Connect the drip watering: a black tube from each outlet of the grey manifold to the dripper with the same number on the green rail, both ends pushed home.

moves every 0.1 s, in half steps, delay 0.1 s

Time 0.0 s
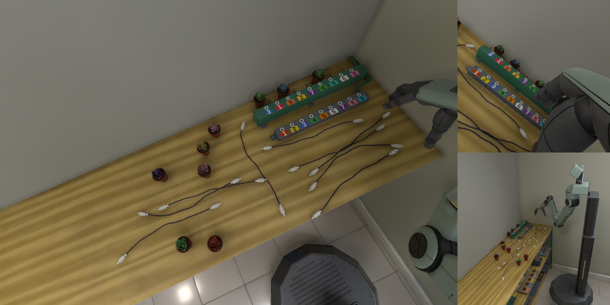C567 R604640323500600500456500590115t519487648i527625649m505626650r484626645e602647244

hold
Rm500498500
Ri497500500m500477498r500488501
Ri495500500m501448482r500451492
Ri493500499m502436455r502430465
Rm502455450r503442438
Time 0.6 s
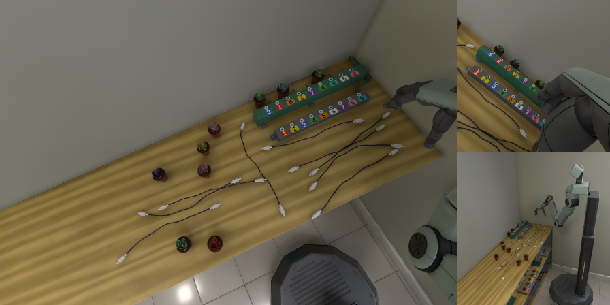C567 R604640323500600500456500590105t519487648i524625649m505598646r484606646e602647244

Rm502481465r503474446
Rm501496487r501495471
Rm500498492
Rm500500494
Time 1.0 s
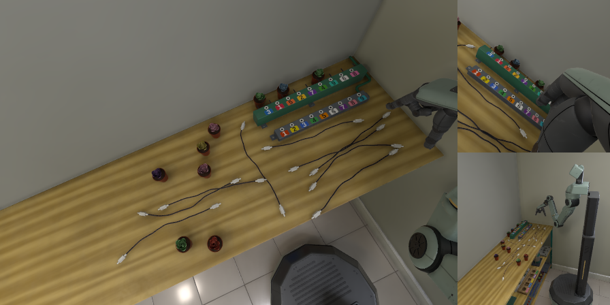C567 R604640323500600500456500590081t520487647i520621650m508553595r486549582e602647244

Rm500500496r500500499 B505500500
B516500500
B530500500
B540500500
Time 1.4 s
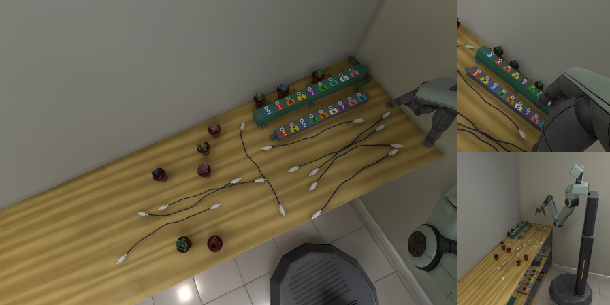C567 R603640324500600500456499590081t520487647i520621650m508553590r487548580e600647247

B543500501
B539500501
B528500500
B512500500
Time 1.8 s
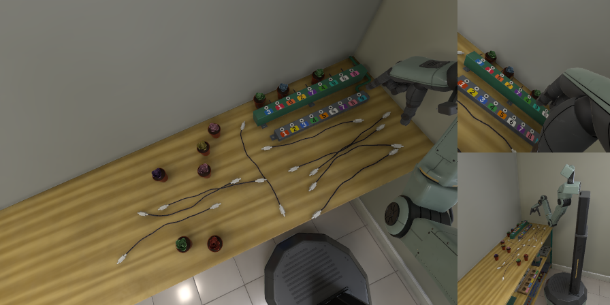C567 R594641342500600500456500590081t520487647i520621650m508553590r487548580e592647263

hold
hold
hold
hold
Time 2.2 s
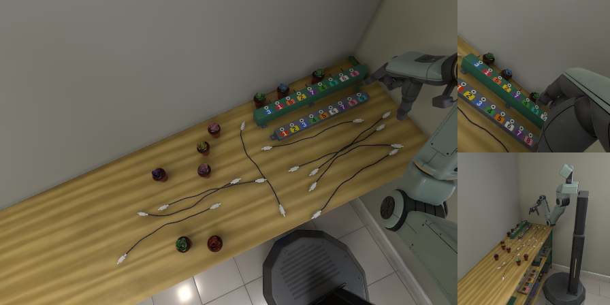C567 R593640343500600500456500590081t520487647i520621650m508553590r487548580e591647266

hold
hold
hold
hold
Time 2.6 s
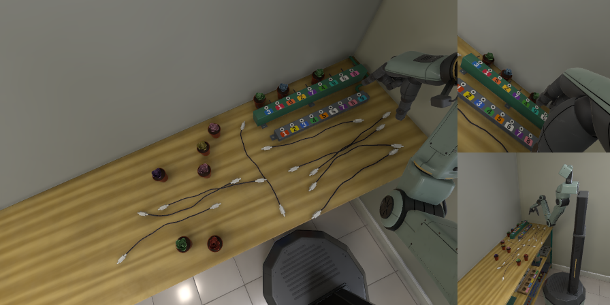C567 R593640344500600500456500590081t520487647i520621650m508553590r487548580e591647266

R500510500e500510500
R499526502e500526500
R499538502e500538500
R500540500e500540500
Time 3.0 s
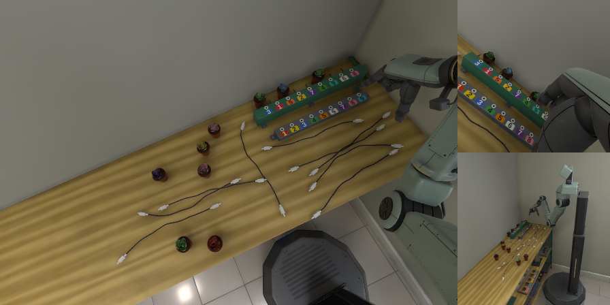C567 R593643344500600500456500590081t520487647i520621650m508553590r487548580e591650265

R501534498e499538502
R500522500e501524503
hold
hold
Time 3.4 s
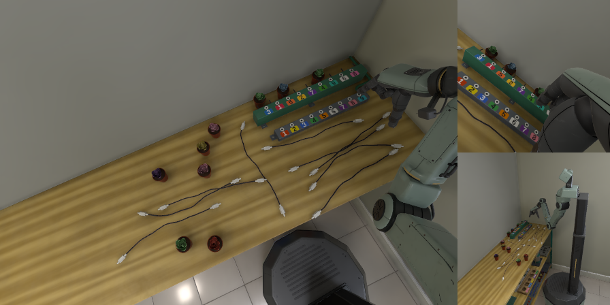C567 R593650344500600500456500590081t520487647i520621650m508553590r487548580e591657266

hold
R499500497
hold
R495506496t500503501i500497500
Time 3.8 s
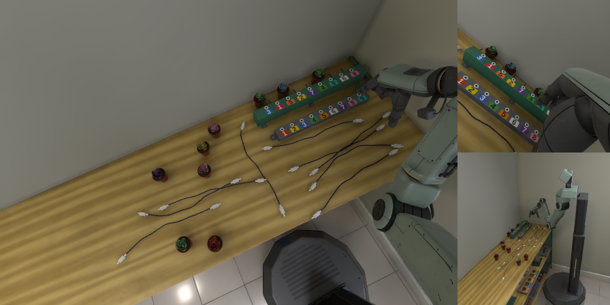C567 R593650344500600500456500590081t520487647i520621650m508553590r487548580e591657266

R490516489501498503500t500507501i500494500
R483524479502494505500t500510501i500492500
R481530471502494505500t500510500i500493499
R472540465502492505500t500510500i500493499
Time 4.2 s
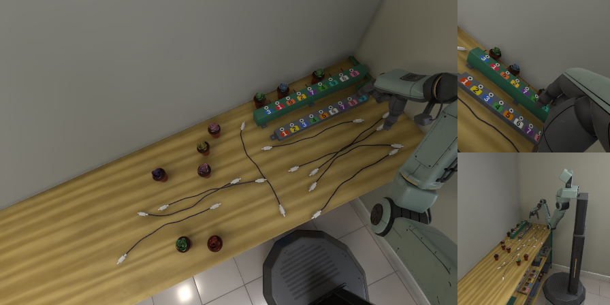C567 R591653341498600501454499589069t520494649i520613651m508553590r487548580e590660262

R463554456499488506500t500510500i500492500
R457562446496486509500t500510500i500491496
R453566440493484510500t500510496i500490490
R453568440493482510500t500511489i501490485
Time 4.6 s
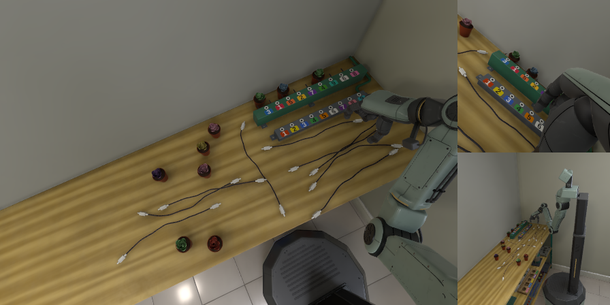C567 R583664332493600500447496585051t520507649i520602649m508553590r487548580e585666249

R453570440494484508500t501510484i502491485
R454572443492484507500t502508484i502491490
R456574444489484508500t502508490i502491496
R459576447490486506500t501509496i501494499
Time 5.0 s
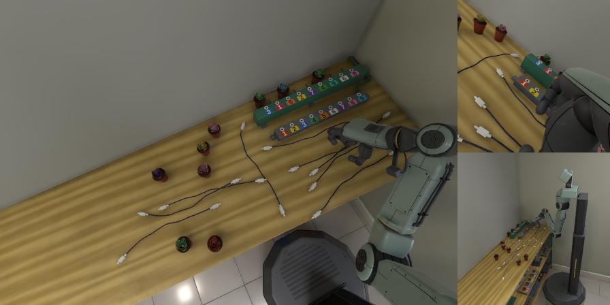C567 R572680318487599494437497577030t521521633i522588631m508553590r487548580e579672234

R462572453493486506500t500510499i500495500
R470564461493488506500i500496500
R478550472494492504500t500497500i501496499m500500499
R484538482495496502500t501504497i502489496m500500497r500500497
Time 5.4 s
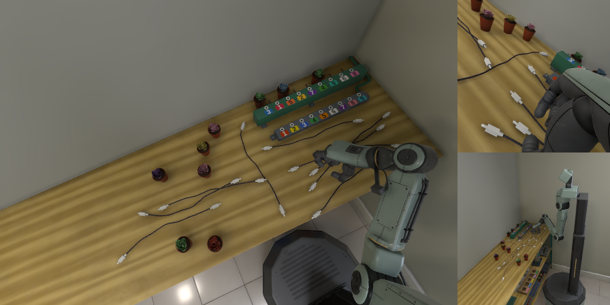C567 R564695308484598486429499571016t522532629i523581630m508553590r487548580e574674222

R489530486497496501500t500499500i500500501m500500501r501500500
R492520489497496501500t500503500m500500501r500500501
Ri499505502
R500500500
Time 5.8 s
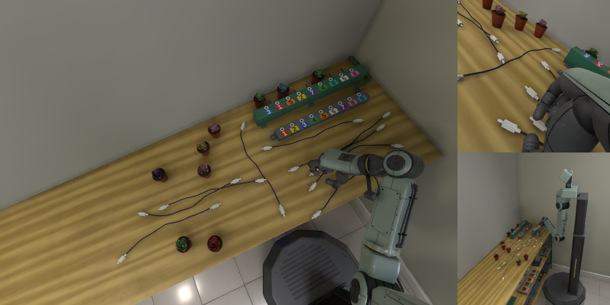C567 R561702304484597482427500568014t522532628i524578630m508552589r487548579e573674218

hold
hold
R489510490
R477522483500502500500
R475528482
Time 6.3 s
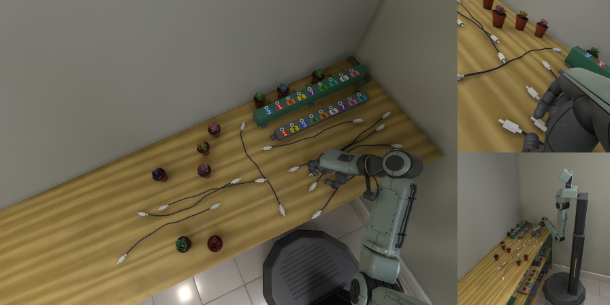C567 R560703303484597482427500568013t522533628i523579631m508552589r487548580e573674217

R480530486t500501500i500498500
R488528492t500505500i501495500
R495522497
R498512499i501495500
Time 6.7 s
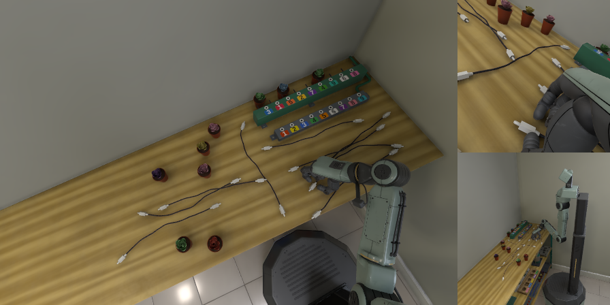C567 R556710300483597482427500569011t522535628i524577631m508552589r487548580e571674212

Ri500495500
Rt500501500i500495500
Rt500502500i500495500
Rt500503500i501495500
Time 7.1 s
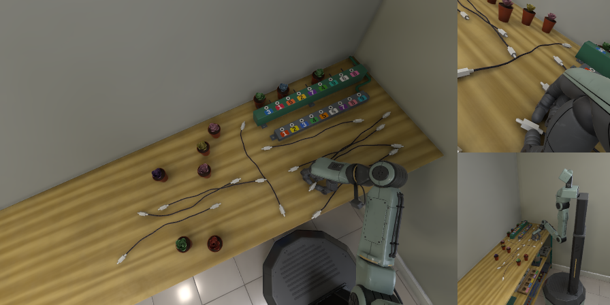C567 R556711300483597482427500569004t522539628i524571631m508552589r487548580e571674211

Rt500504500i501495500
Rt500502499i500497498r500500499
Rt500503498i500497497m500500498r500500498
Rt501505498i501495497m500500497r500500497
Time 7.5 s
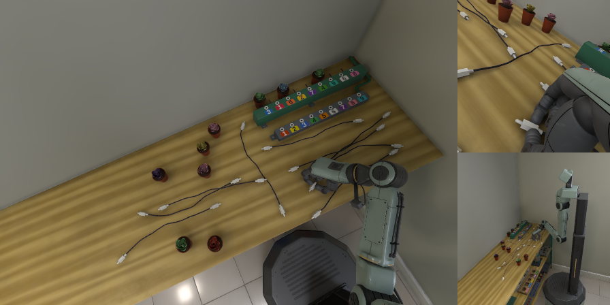C567 R556711300483597482427500569001t522540629i525568631m508552589r487548580e571674211

Ri501496499m500500497
Rm500500498r500500498
hold
Rt500506498i500495498m500500498r500501498
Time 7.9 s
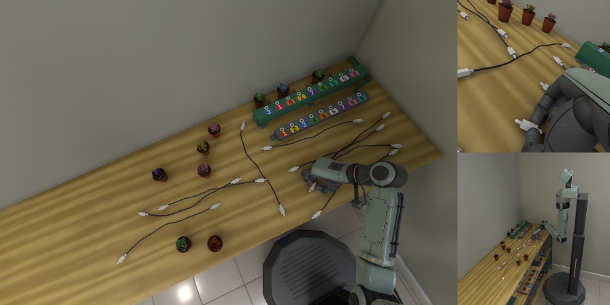C567 R556711300483597482427500569000t523541629i525567631m508553586r487548576e571674211

Rt501507497i501494497m500500498r500501498
hold
Rt501508497i502493497m500500498r500500499
hold
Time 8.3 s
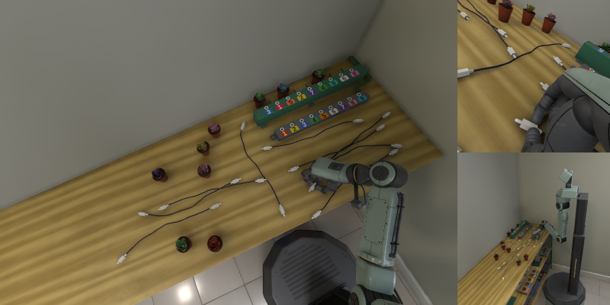C567 R556711300483597482427500569000t523541629i525567631m508553584r487549574e571674211

Rt501509496i501492496m500500498r500500499
hold
Rt501510495i501491495m500500499r500501498
hold
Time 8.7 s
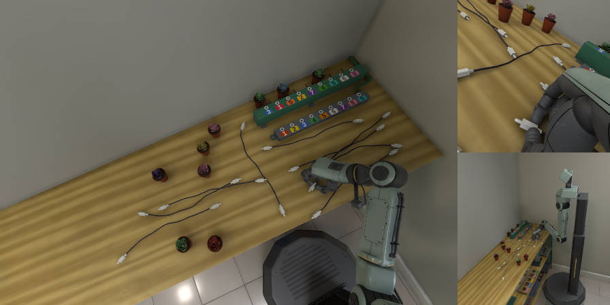C567 R556711300483597482427500569000t523541629i525567631m508553582r487549573e571674211

Rt501511495i501489495m500500499
hold
Rt502512494i502488494m500500498r500500499
hold
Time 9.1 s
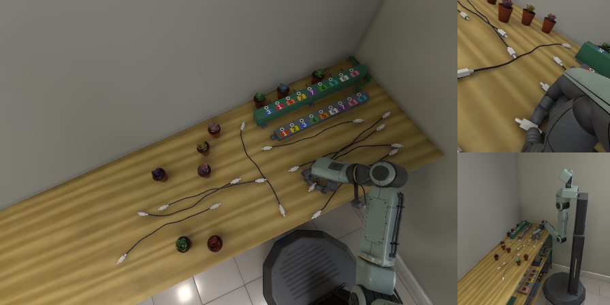C567 R556711300483597482427500569000t523541629i525566631m508553581r487550572e571674211

Rt502513493i503488492r500500499
hold
Rt501515493i500487492m500501499r500500499
R500502500
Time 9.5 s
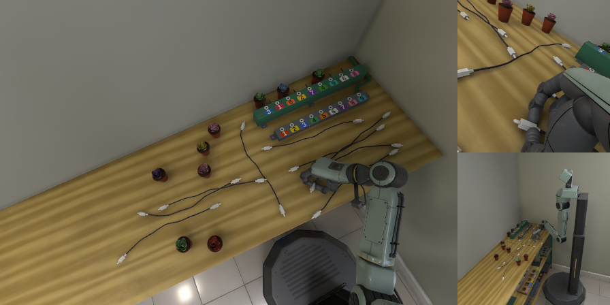C567 R556711300483597482427500569000t523541629i531565630m508553580r487550571e571674211

Rt503516491i497487492m500501498r500501498
Rt503517491i497486492m500500499
R499498502501502498500t504517491i499485491
R500492504500506496500r500500501
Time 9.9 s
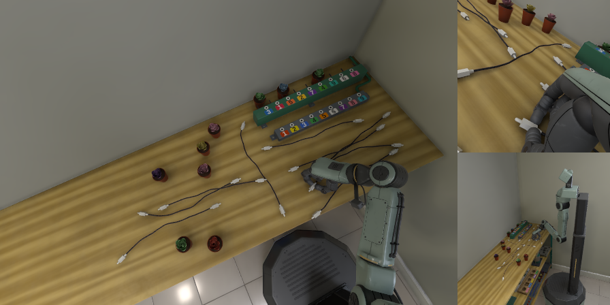C567 R556711300484597482427500569000t522542628i525566631m508554578r487551569e571674211

R498482504501508494500t503518490i502484489
R498474504504510491500t503516491i502485490m500500499r500500499
R500468504508512488500t503512494i501489493m500500498r500501498
R499462506509514485500
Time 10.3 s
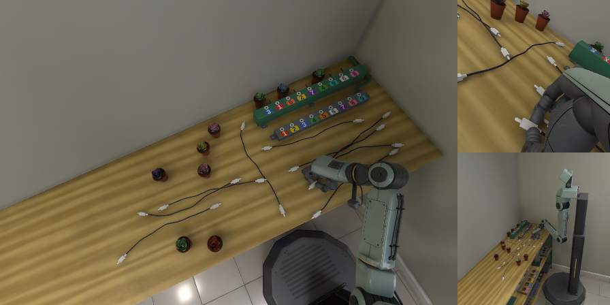C567 R556707301488598485432503574000t523542629i525566631m508554577r487551569e571674210

R500456509513518482500t502513493i502488493
R499450511516520481500t503516492i502486491
R500446509517522477500t503518490i503484489
R500446509518522475500t503520489i504481488
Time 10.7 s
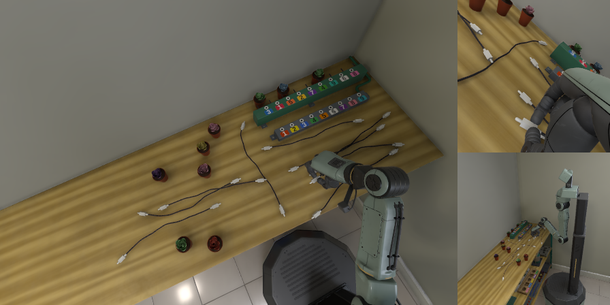C567 R556696304501600496444504583000t523542629i525566631m508554576r487552568e571674206

R499450511520520476500t504522487i505480486
R500456509520520476500
R500456509521520474500t504523486i505479485
R498456508521518474500
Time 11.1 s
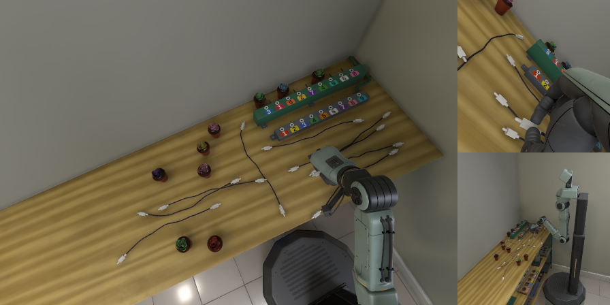C567 R557686306520598509459500591000t523542629i525566631m508554576r487552568e573673203

R498456508523518475500t504524486i505478485
R500456509523518475500
R501454507523516475500t504525485i505477484
R501454507525516476500
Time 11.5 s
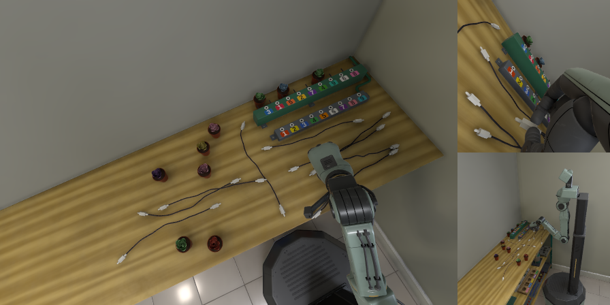C567 R558675309540589521471490595000t523542629i525566632m508554576r487552568e575673203

R504452506527514475500
R505448504527512475500
R505442503528512478500
R505440503530512479500
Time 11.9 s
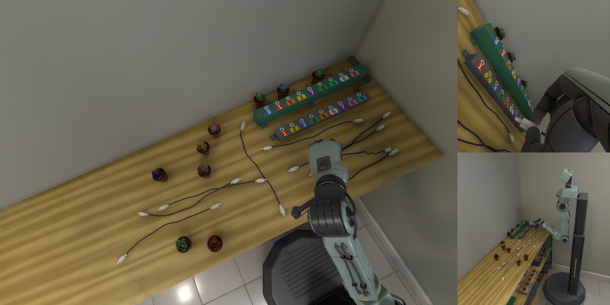C567 R559663310557575533478475594000t523542629i525566632m508554576r487552568e577673204

R507436503530510479500
R507434503531508481500
R508434502530506483500
R511434501530506483500
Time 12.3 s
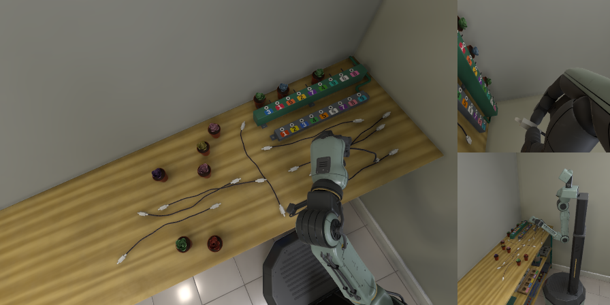C567 R561648311569557544479457588000t523542629i525566632m508554576r487552568e578673206

R510432502530506483500
R512432503530506483500
R513434506527504484500
R515438509525504485500
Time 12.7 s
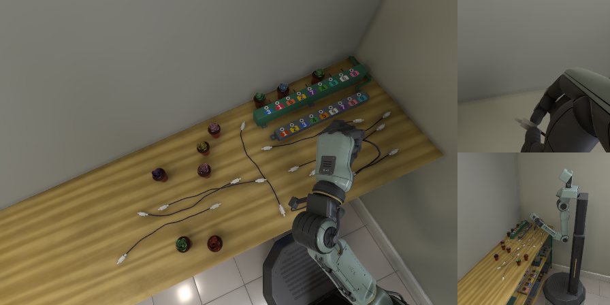C567 R564632312577538552477441577000t523542629i525566632m508554576r487552568e579673206

R522444515518504484500
R526452519513506482500
R528462524507506481500
R530472530502504481500
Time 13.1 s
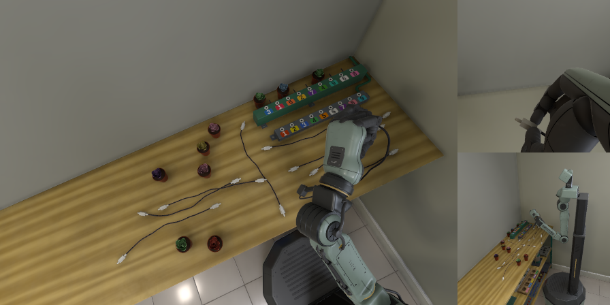C567 R569619315582522553472435570000t523542629i525566632m508554576r487552568e577674207

R532486531495504482500
R532502531489502481500
R530522530484500482500
R529540527479500483500
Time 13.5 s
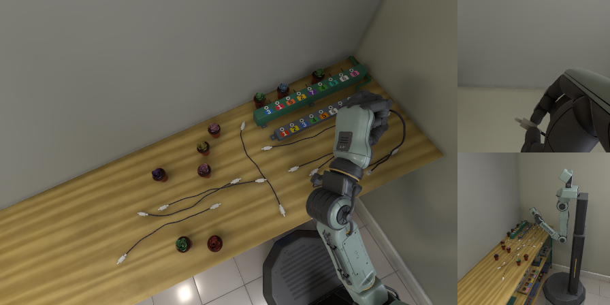C567 R576617322586513550465443575000t523542629i525566632m508554576r487552568e574674209

R526554525474498485500
R522566524471496486500
R518574522473494487500
R518578524474492490500
